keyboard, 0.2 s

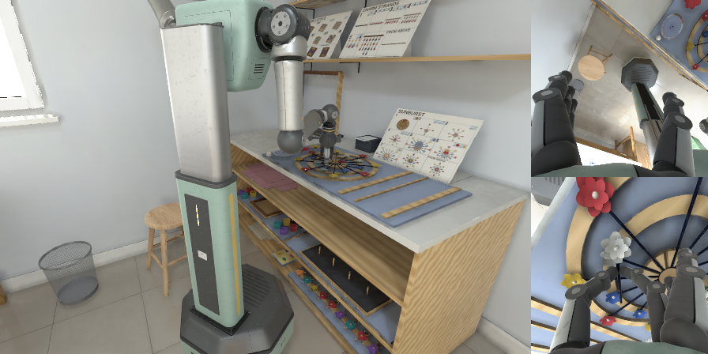R 282 441 1244, 2 100 9, 19 -9 98, 0, tips 0 -11 145, 23 86 142, 0 7 147, -23 77 145. L -224 -7 1562, 0 100 0, 85 0 -53, 126, tips 0 76 145, 23 -74 147, 0 -74 147, -23 -74 147. Base. Camera 1308, -1 38 92, 100 2 0

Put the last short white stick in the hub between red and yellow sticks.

R> a14 f6 w45 q9 x1
